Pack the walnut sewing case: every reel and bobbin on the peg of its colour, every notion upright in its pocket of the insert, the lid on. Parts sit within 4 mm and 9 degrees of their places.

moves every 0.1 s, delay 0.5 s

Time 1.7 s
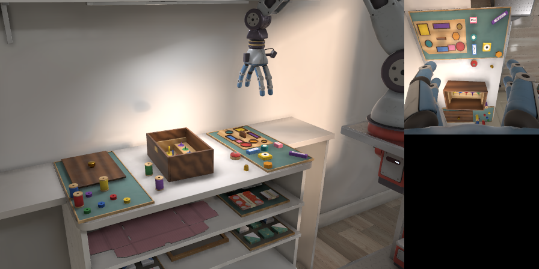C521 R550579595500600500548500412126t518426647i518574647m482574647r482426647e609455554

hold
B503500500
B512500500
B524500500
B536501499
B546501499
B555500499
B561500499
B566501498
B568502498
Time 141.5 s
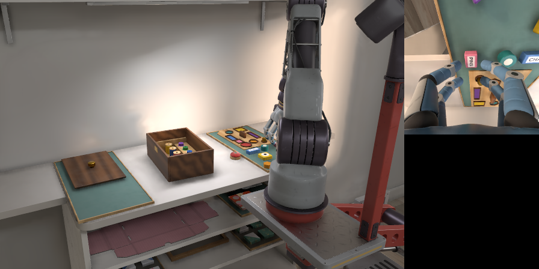C521 R577638612487596524413500451034t519475647i518525646m482525647r482475647e577502540

hold
Rt500504500i500497500m500496500r500504500
Rt500506500i500495500m500495500r500505500
Rm500495500r500505500
Rt500506500i500495500m500495500r500505500
Ri500495500m500495500r500505500
Rt500502500i500499500m500498500r500502500
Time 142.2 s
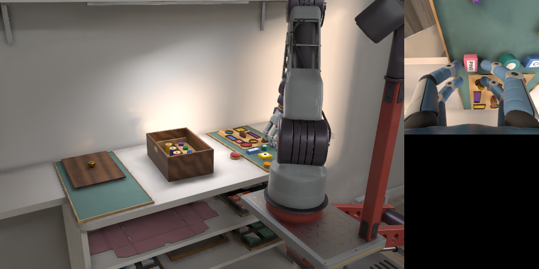C521 R577640612487596524413500451034t519475647i518525646m482525647r482475647e577503541

Rt500505497i500493497m500493497r500507497
Rt500509496i500487495m500488495r500512495
R500495500t500510496i500485495m500487495r500513495
R499487500t500510496i500485494m500490496r500510496
R493480502t500512496i500484494m500493497r500507497
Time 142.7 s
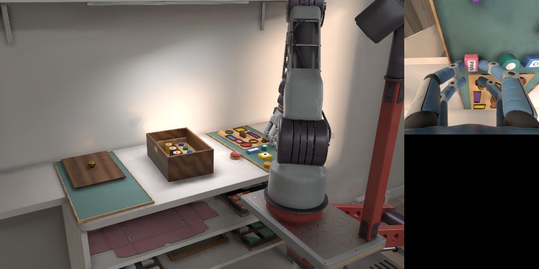C521 R577640612487596524413500451021t519482647i518520647m482517647r482482647e577503541

R482476506m500495498r500505498
R467479510
R453485514499499501500
R445493516t500510496i500486495m500498499r500503499
R444498517500500500500t500509497i500487496m500499500r500501500
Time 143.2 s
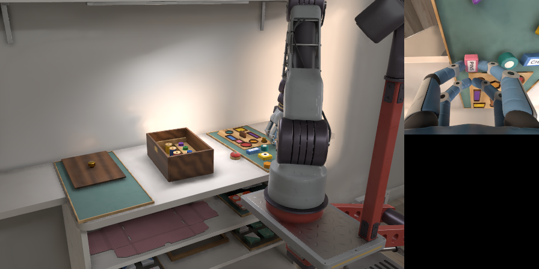C521 R577636612487596524413500451019t519483646i518518646m482506642r482493642e576500538

R449502515t500508497i500488496
R457504513m500499500r500501500
R469505509i500489496m500500501r500500501
R480507505t500507498i500490497m500501500r500499500
R490506503m500501500r500499500
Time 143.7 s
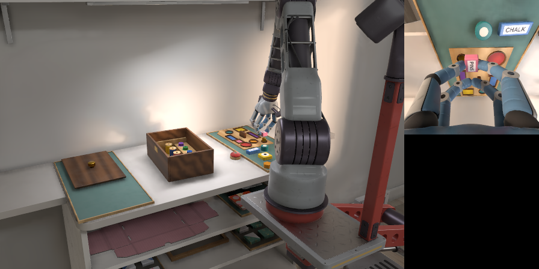C521 R553628619486596523413500451019t519483646i518518646m482506642r482493643e564500538

R495505502t500506498i500491497m500501500r500499500
Ri500492498m500502501r500498501
hold
Rt500505498
R500500500r500499500
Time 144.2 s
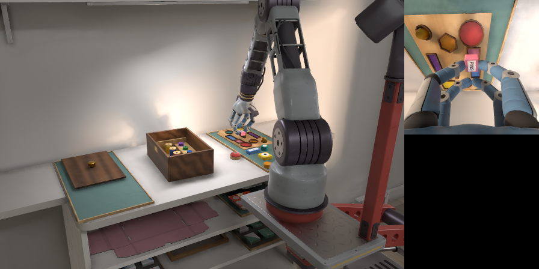C521 R539631623487596523413500451019t519483647i518518646m482507643r482492643e557503542

Rm500501500r500499500
Ri500493497
Rt500506498i500492497
Rt500507498i500491497m500499500r500501500
Ri500489497m500497499r500503499
